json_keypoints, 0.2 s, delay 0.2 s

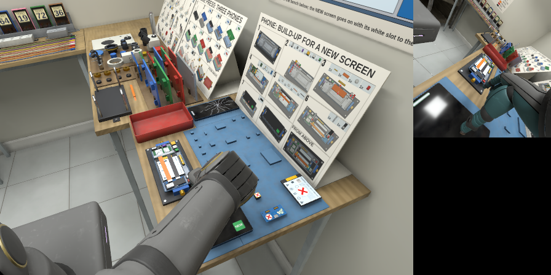R 390 73 50, 0 0 -100, 2 100 0, 56, tips 13 -8 104, 13 85 105, 5 36 63. Base. Camera 302 -228 508, 26 70 -66, 92 -38 -5
{"arm": {"points": [389.6, 72.4, 169.8, 389.5, 34.7, 49.7, 390.8, 111.1, 50.0], "thumb": [12.8, -8.3, 103.9], "index": [12.5, 85.2, 105.1], "middle": [5.1, 36.2, 62.6]}, "base": [0.0, 0.0, 0.000]}

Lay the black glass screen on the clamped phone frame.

{"arm": {"points": [396.0, 23.0, 147.0, 396.6, -15.4, 27.1, 396.4, 60.7, 26.9], "thumb": [13.2, -8.3, 104.2], "index": [12.7, 86.3, 105.1], "middle": [5.2, 36.3, 62.3]}}
